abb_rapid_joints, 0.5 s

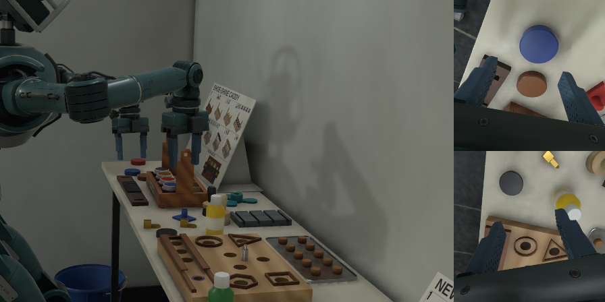R joints 104 67 -94 106 -83 96 -78, 430 -335 187, 1 0 -100, 89 46 1, 58. L joints 66 68 -72 115 84 -81 -26, 407 274 66, 4 -16 -99, 95 31 -1, 72. Torso joints 353. Base. Camera 28 -1975 574, 29 93 -21, 96 -29 5
T_ROB_R: MoveAbsJ [103.7,67.5,-94.5,106.1,-82.8,95.8,-78.5], vmax, fine, tool0;
T_ROB_R: g_MoveTo 58.5;
T_ROB_L: MoveAbsJ [65.8,67.8,-72.5,115.2,84.3,-81.0,-26.5], vmax, fine, tool0;
T_ROB_L: g_MoveTo 71.7;
Set_torso [353.1];
Set_base [0.0,0.0,0.0];

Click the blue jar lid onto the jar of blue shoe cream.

T_ROB_L: MoveAbsJ [64.0,69.7,-72.7,113.3,84.2,-78.6,-29.3], vmax, fine, tool0;
